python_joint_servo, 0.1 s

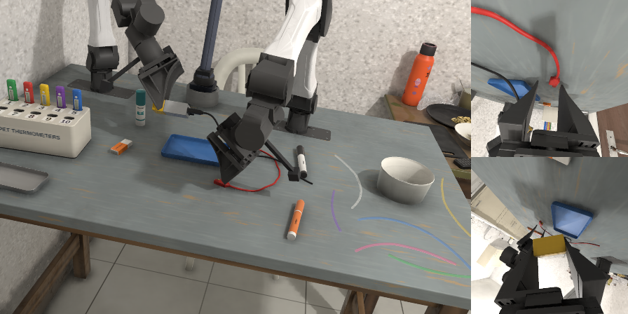R joints 47 -11 132 10 78 -57, 321 -20 107, 35 68 -65, -82 -11 -56, 50. L joints 9 28 92 65 57 -96, 417 185 27, -16 -53 -83, 97 -25 -2, 40. Camera 1227 308 550, -86 -13 -50, -21 97 12
right.servo_j([0.826, -0.185, 2.298, 0.182, 1.365, -1.002])
right.gripper.move(0.050)
left.servo_j([0.159, 0.490, 1.608, 1.128, 0.987, -1.679])
left.gripper.move(0.040)

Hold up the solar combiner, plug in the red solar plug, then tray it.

right.gripper.move(0.040)
left.servo_j([0.170, 0.490, 1.640, 1.074, 0.992, -1.668])
